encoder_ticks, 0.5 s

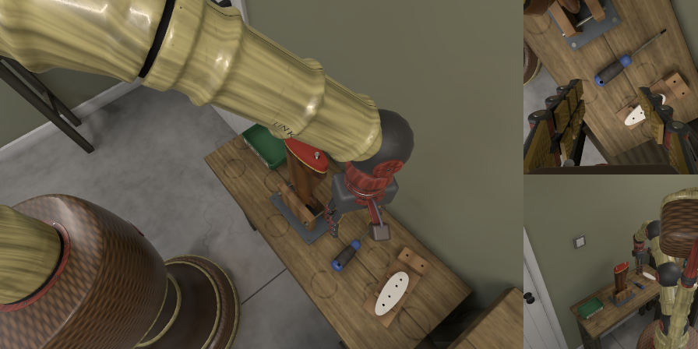R joints 45 36 17 81 0 44 -92, 506 -473 228, 1 -1 -100, 73 -68 2, 64. Torso joints 263. Base. Camera 267 -521 813, 32 40 -86, 62 -78 -13
2559,2456,2243,2972,2048,2553,1003,64,263,0,0,2048

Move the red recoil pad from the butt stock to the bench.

2520,2354,2205,3000,2049,2674,739,64,263,0,0,2048
